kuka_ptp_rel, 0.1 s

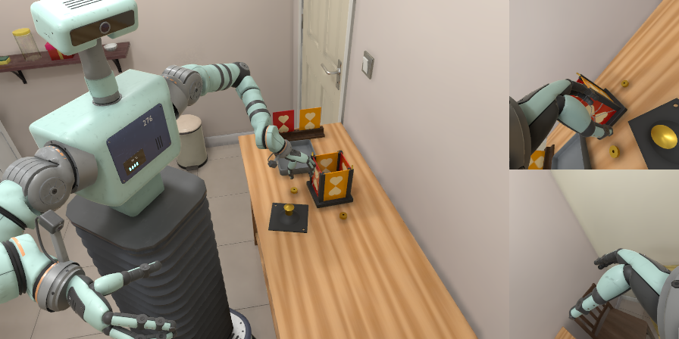R joints 3 77 25 127 -132 55 -86, 446 -341 581, 61 74 -27, 77 -63 1, 81, tips 13 -10 103, 18 89 104, 3 90 105. L joints -6 76 -31 127 34 -84 118, 320 414 165, 6 7 -100, -82 -57 -9, 52, tips 13 -7 105, 20 -72 105, 5 -72 105. Torso joints 428. Base. Camera 709 -501 1008, -41 65 -63, 87 49 -6

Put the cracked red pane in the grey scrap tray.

L: PTP_REL {A1 -0.79, A2 2.98, A3 1.77, A4 -1.90, A5 1.51, A6 4.07, A7 -1.23}
L: GRIP(52.1)
